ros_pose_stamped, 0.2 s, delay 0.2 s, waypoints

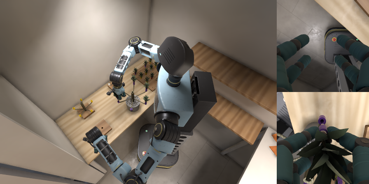R 376 -112 242, 0 0 -100, 73 -68 0, 8, tips 19 -12 131, 19 12 131, -19 6 128, -19 -7 128. L 430 245 194, 0 0 -100, 0 -100 0, 39, tips 19 27 131, 19 -28 131, -19 -28 131, -19 28 131. Base. Camera 180 474 1201, 5 -55 -83, -99 -11 1
right_pose: {position: {x: 0.3760, y: -0.1120, z: 0.2417}, orientation: {x: 0.916, y: 0.401, z: 0.000, w: 0.002}}
right_gripper: {position: 0.0078}
right_thumb: {thumb_x: 0.0189, thumb_y: -0.0117, thumb_z: 0.1310}
right_index: {index_x: 0.0186, index_y: 0.0123, index_z: 0.1310}
right_middle: {middle_x: -0.0186, middle_y: 0.0056, middle_z: 0.1284}
right_ring: {ring_x: -0.0186, ring_y: -0.0073, ring_z: 0.1284}
left_pose: {position: {x: 0.4304, y: 0.2448, z: 0.1941}, orientation: {x: 1.000, y: 0.000, z: -0.001, w: 0.000}}
left_gripper: {position: 0.0388}
left_thumb: {thumb_x: 0.0186, thumb_y: 0.0275, thumb_z: 0.1312}
left_index: {index_x: 0.0186, index_y: -0.0275, index_z: 0.1309}
left_middle: {middle_x: -0.0186, middle_y: -0.0275, middle_z: 0.1309}
left_ring: {ring_x: -0.0186, ring_y: 0.0276, ring_z: 0.1312}
base: {forward: 0.0000, left: 0.0000, turn_left: 0.000}

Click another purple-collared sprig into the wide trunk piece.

right_pose: {position: {x: 0.3741, y: -0.1123, z: 0.2180}, orientation: {x: 0.916, y: 0.401, z: 0.000, w: 0.002}}
right_gripper: {position: 0.0000}
right_thumb: {thumb_x: 0.0189, thumb_y: -0.0038, thumb_z: 0.1282}
right_index: {index_x: 0.0186, index_y: 0.0001, index_z: 0.1265}
right_middle: {middle_x: -0.0186, middle_y: 0.0016, middle_z: 0.1267}
right_ring: {ring_x: -0.0186, ring_y: -0.0032, ring_z: 0.1269}
left_pose: {position: {x: 0.4305, y: 0.2450, z: 0.1940}, orientation: {x: 1.000, y: 0.000, z: 0.000, w: 0.000}}
left_gripper: {position: 0.0391}
left_thumb: {thumb_x: 0.0186, thumb_y: 0.0279, thumb_z: 0.1313}
left_index: {index_x: 0.0186, index_y: -0.0277, index_z: 0.1317}
left_middle: {middle_x: -0.0186, middle_y: -0.0277, middle_z: 0.1317}
left_ring: {ring_x: -0.0186, ring_y: 0.0276, ring_z: 0.1315}
base: {forward: -0.0005, left: 0.0004, turn_left: 0.000}
